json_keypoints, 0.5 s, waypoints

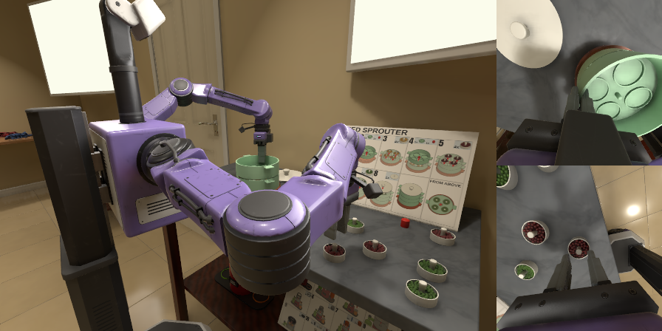R 368 -429 77, 0 0 -100, -100 3 0, 32. L 566 66 123, -4 -2 -100, -83 -56 4, 7. Base. Camera -106 -715 396, 58 76 -28, 79 -61 -4
{"right": {"points": [368.2, -429.1, 197.1, 394.5, -430.1, 77.1, 342.1, -428.4, 77.1]}, "left": {"points": [570.8, 69.1, 243.3, 555.2, 58.8, 123.9, 577.6, 73.9, 122.8]}, "base": [0.0, 0.0, 0.000]}

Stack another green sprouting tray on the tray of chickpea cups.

{"right": {"points": [368.1, -429.1, 197.1, 394.3, -430.2, 77.1, 341.9, -428.5, 77.1]}, "left": {"points": [570.4, 69.7, 238.6, 557.6, 61.1, 119.2, 574.5, 72.6, 118.3]}}
